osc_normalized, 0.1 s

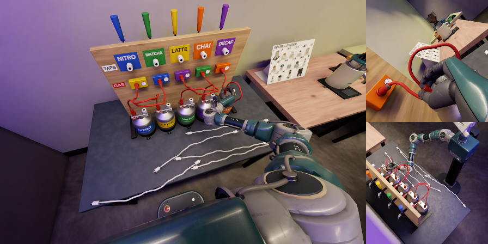R 593 -427 221, 94 -33 -5, -33 -94 8, 10, tips 18 35 124, 25 59 125, 7 61 126, -10 41 59, -21 39 53. Base. Head -16 56. Camera 121 -25 719, 54 -15 -83, -28 -96 0

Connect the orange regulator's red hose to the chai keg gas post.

[0.000, 0.000, 0.000, 0.000, 0.000, 0.000, 1.00, 0.000, -0.011, 0.007, 0.000, 0.000, 0.000, 0.000, 0.000, 0.000, 0.000, 0.000, 0.000, 0.000, 0.000, 0.000, 0.000, 0.000, 0.000, 0.000, 0.000]
